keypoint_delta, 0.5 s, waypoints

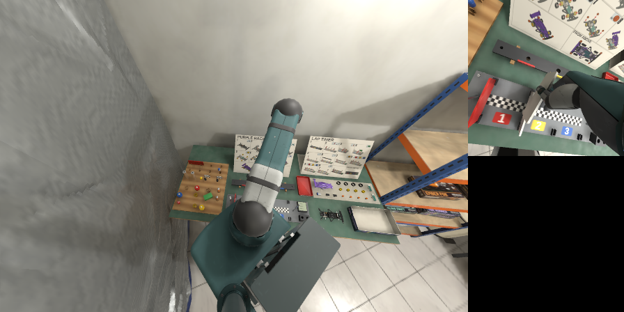R 141 927 386, -27 83 -49, 39 56 73, 0, tips 42 67 110, 20 46 120, 4 48 120. Base. Camera 1053, 0 81 59, 100 0 0

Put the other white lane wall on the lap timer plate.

R582520447537500486532500488t496501500i500499500m501500500
